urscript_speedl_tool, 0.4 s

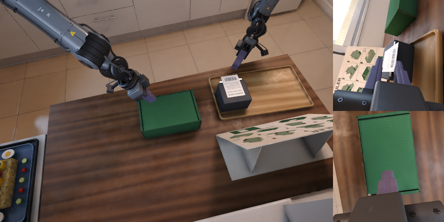R -105 642 412, 43 90 1, 21 -9 -97, 0. L 264 705 615, -54 18 -82, -4 97 23, 26. Base. Camera 1594, -6 87 48, 100 7 0

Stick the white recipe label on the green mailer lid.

speedl(in_tool([0.000, 0.000, 0.000, 0.00, 0.00, 0.00]), a=5) # right
rq_move(255) # right
speedl(in_tool([-0.004, 0.029, 0.006, -0.01, -0.02, 0.00]), a=5) # left
rq_move(184) # left
set_base([0.000, 0.000, 0.000])
